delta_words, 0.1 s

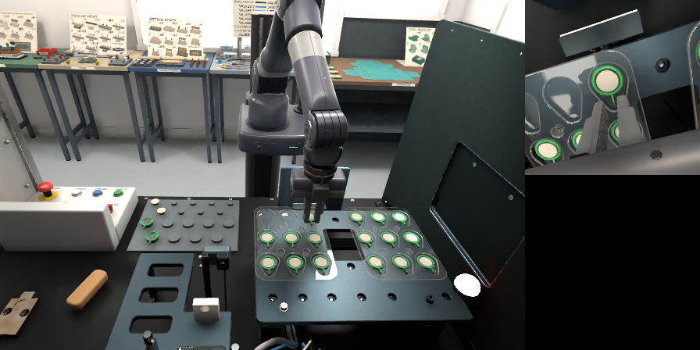R 134 487 556, 0 100 0, 100 0 3, 14. Base. Camera 646, 2 56 83, 100 -4 0

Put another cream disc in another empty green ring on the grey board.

R left 26 up 17 away 10 open 21 B500500500
